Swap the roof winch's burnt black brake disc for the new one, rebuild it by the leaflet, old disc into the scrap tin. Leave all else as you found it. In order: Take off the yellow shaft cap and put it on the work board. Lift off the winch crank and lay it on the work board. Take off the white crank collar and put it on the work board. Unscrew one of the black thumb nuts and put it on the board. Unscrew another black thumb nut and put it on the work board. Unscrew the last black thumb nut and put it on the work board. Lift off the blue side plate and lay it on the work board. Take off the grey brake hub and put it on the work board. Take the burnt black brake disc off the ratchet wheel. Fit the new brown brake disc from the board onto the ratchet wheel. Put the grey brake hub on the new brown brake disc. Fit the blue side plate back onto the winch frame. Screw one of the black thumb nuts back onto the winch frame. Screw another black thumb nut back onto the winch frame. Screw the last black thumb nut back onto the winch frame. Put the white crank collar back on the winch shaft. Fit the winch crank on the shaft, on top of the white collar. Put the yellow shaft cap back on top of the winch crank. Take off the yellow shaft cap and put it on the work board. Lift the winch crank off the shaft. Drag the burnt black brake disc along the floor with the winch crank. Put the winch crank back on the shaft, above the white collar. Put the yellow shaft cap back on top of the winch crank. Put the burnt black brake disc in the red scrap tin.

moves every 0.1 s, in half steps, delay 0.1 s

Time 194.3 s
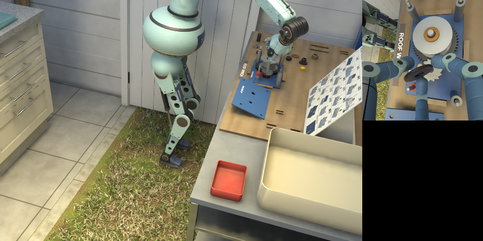C537 R616693644494576565568551447030t500479645i520510646m478511646e572627673

Rt500502500i498499499m503499499
Rt500496502i503502502m497502502
Rt500500502i500500502m500500502
Rt500501502
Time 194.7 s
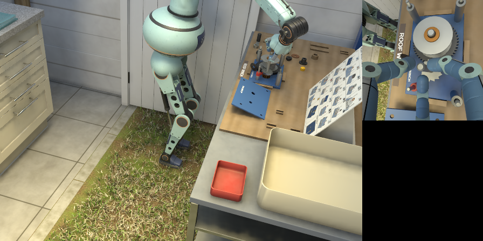C537 R616693644494576565568551447021t500480645i514508644m484510644e572627673

Ri498499501m503498501
Rt500505500i497498500m504498500
Rt500505500i497498500m504498500
Rt500505500i496498500m504497500
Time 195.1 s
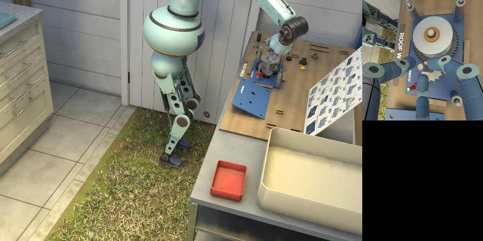C537 R616693644494576565568551447019t500481647i514508646m484509647e572627673

Rt500505500i496498500m504497500
Rt500501500i496498500m504497500
R500500500i496498500m505498500
Rt500503499i498499499m503499499
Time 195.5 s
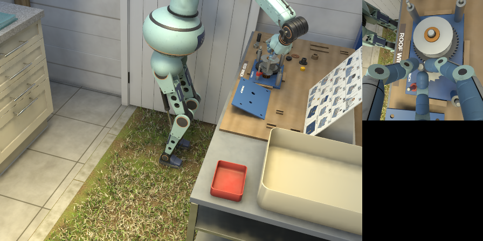C537 R616693644494576565568551447011t500485647i510506647m488506647e572626673

Rt500508497i494497496m506497496
Rt500510496i491495494m509495494
Rt500508496i492495495m508495495
Rt500502499i497498499m503498499
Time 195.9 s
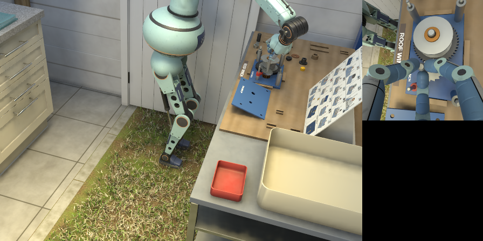C537 R616693644494576565568551447009t500486647i510506647m489506647e572626673

Rt500498501i501500501m499500501
Rt500496500i503501500m497502500
Rt500495500i505502500m495503500
Rt500486499i514508500m486508500
Ri514508500m487508500
Rm490505500
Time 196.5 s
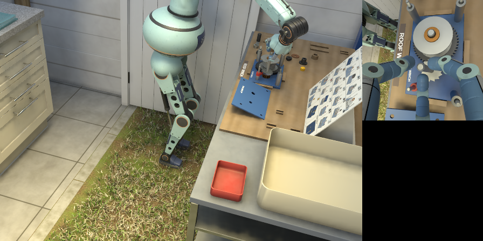C537 R616693644494576565568551447028t500476647i518510647m481511647e572626673

Rt500498500i505503500m496502500
hold
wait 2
R500488497493500499500
R499478494484500498500
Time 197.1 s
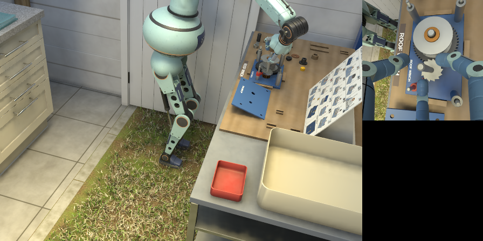C537 R616693644494576565568551447041t500471647i525514647m475514647e572626673

R502466494474500498500
R508460499466496494500
R521464522465486490500
R533476549464476487500
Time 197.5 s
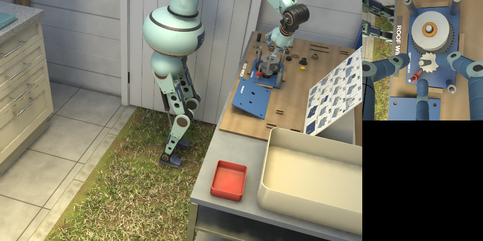C537 R616686642496586551569539440041t500472647i525514647m475514647e571611680

R543484566464470485500
R546488574464466485500
R551498580467464487500
R558508585472464491500
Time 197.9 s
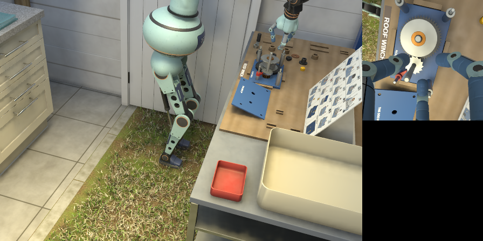C537 R625683654498597526584516449041t500472647i525514647m475514647e572590698

R562522586478464493500
R565532586484466495500
R563538585488468496500
R562540586488468496500
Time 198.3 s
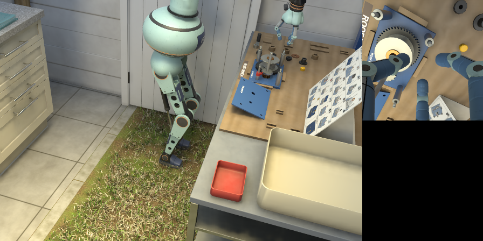C537 R638687673499600508596503471041t500472647i525514647m475514647e576584712

R562540583490468497500
R562542583494468498500
R563544585498468499500
R561546581498468499500
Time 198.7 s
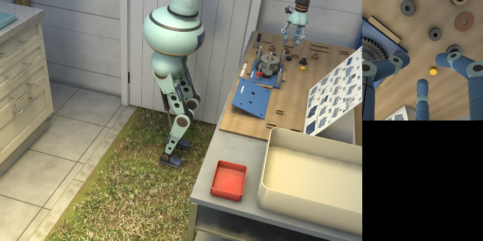C537 R652696691500600500600500496041t500472647i525514647m475514647e585588721

R555552573498468499500
R546558561501470498500
R529554540501478498500
R514542518501486498500
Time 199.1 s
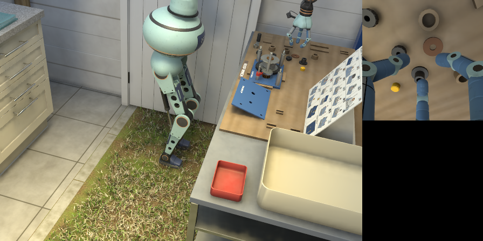C537 R664708707500600500598500519041t500472647i525514647m475514647e594597727

R504524505501492498500
hold
R500500500
hold
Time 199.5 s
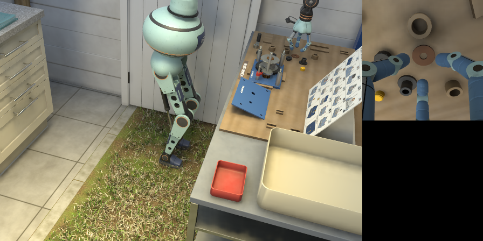C537 R666714710500600500597500526041t500472647i525514647m475514647e597600727

R500502500
R503516500
R503530500
R504536501
R504536501
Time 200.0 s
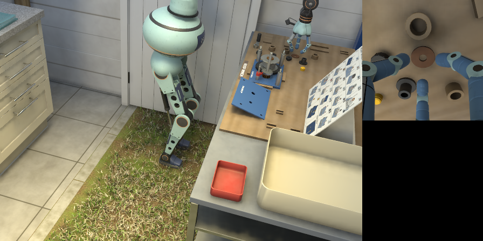C537 R666717710500600500597500526041t500472647i525514647m475514647e598602727

R503528500
R500518500
hold
hold
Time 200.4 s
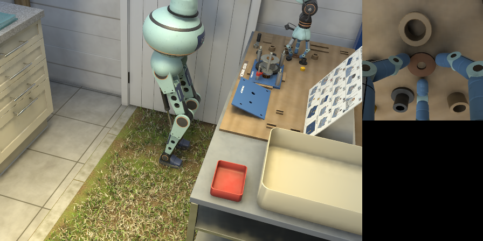C537 R667723710500600500597500526041t500472647i525514647m475514647e600606727

hold
R500502500
R500504500
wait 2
Rt500505500i496498500m504498500
hold
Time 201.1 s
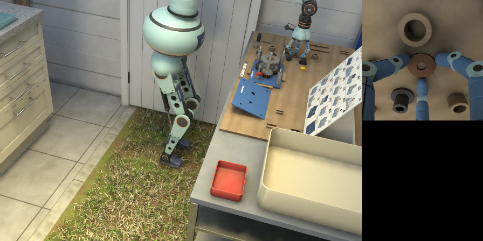C537 R667723710501600500597499526041t500472647i525514647m475514647e600606727

Rt500505500
Rt500505500i496498500m504498500
Rt500503500i496498500m504498500
Rt500502499i497498499m503498499
Rt500506497i493496496m507496496
hold
Rt500507498i493496497m508496497
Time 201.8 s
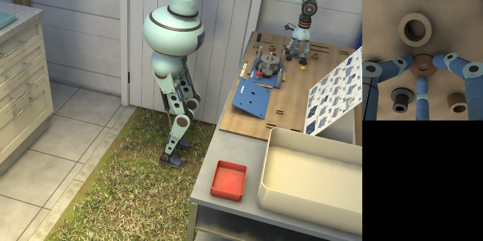C537 R667723710500600500597500526031t500478647i521512646m479512646e600606727

Ri493496498m507496498
Rt500504499i491496498m508496498
Rt500505498i490495497m509495497
Rt500506498i489495496m510494496
Rt500507497i488494495m511494495
R498502499t500508496i487494494m512493494
R498488499t500509496i486493493m513493494
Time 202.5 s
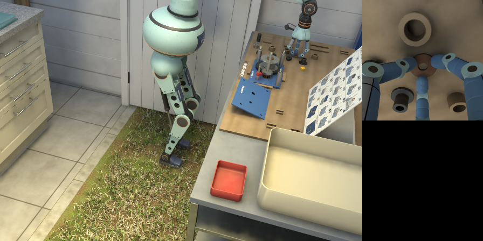C537 R667723710501600500597499526026t500481646i520510646m481511646e600606727

R500464500t500510496i485492493m515492493
R495436494500492500500t500510495i484492492
R485412483500478500500
R469412461500470500500
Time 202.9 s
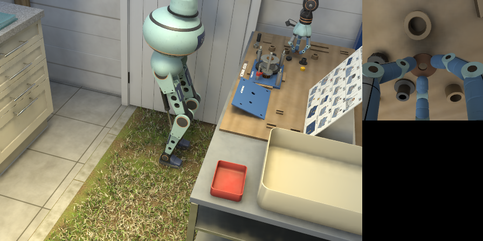C537 R666715709500600500596500528026t500481646i520510646m481510646e598601727

R447426434502464501500
R433444417500462503500
R430450410499462502500
R431454413500464500500
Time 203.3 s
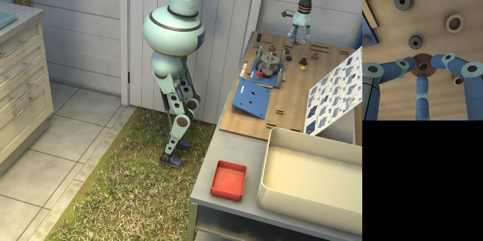C537 R656699696501600500586499552026t500481645i520510646m481511646e587589723

R429454412500464500500
R429452409499462502500
R429452412500462503500
R430452410499462502500
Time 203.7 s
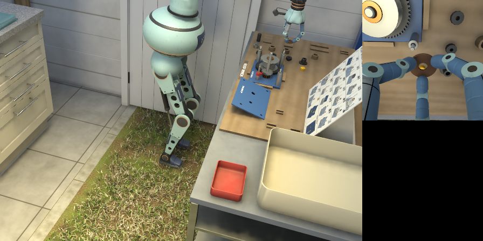C537 R641689677501600500568499573026t500481645i520510646m481511646e576582716

R432454412499462502500
R431454413499462502500
R432456414500464500500
R444462429500470500500
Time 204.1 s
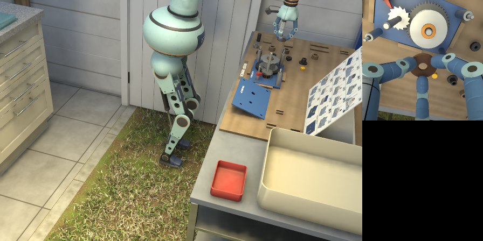C537 R625678658500600500544500590026t500481645i520510646m481511646e567578710

R458470447499478502500
R475484470499488502500
hold
R498500499
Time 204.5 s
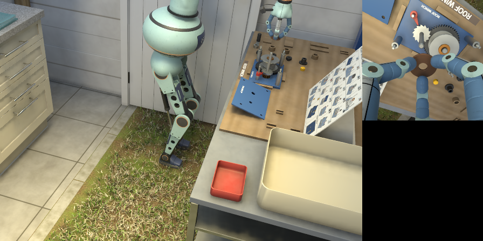C537 R616672646500600500528500596026t500481645i520510646m481511646e562577706

hold
R500500500
R500512500
R500534500
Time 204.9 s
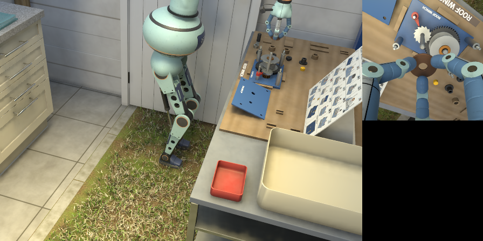C537 R615672645500600500528500596026t500481645i520510646m481511646e562577706

R501554498
R501566498
R500562500
R500544500
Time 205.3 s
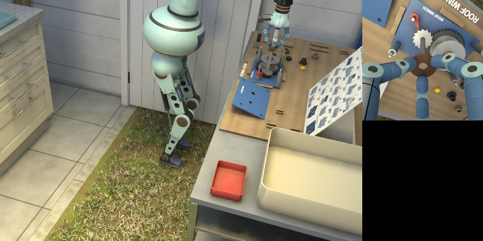C537 R616684645500600500528500596026t500481645i520510646m481511646e565580704

R500526500
R499518502
R499512502
R500508500
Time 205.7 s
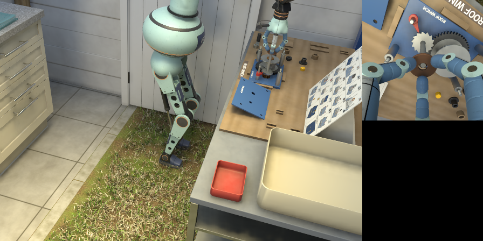C537 R616689645500600500528500596026t500481645i520510646m481510646e566583702

hold
hold
hold
R500520500
R500542500
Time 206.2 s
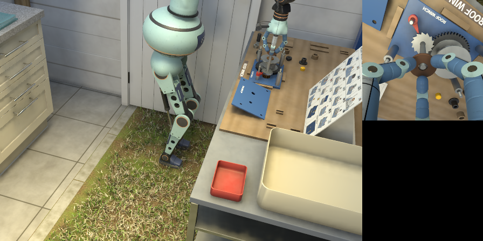C537 R615690645500600500528500596026t500481645i520510646m481510646e566583702

R500556500
R500560500
R500562500
R500560500
